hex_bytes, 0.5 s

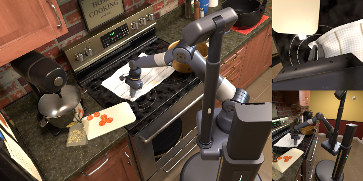R -178 1066 1041, -25 94 -21, -68 -2 73, 6. Camera 2010, -10 70 71, 99 14 0

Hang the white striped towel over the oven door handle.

94B67D2C9757713683F57
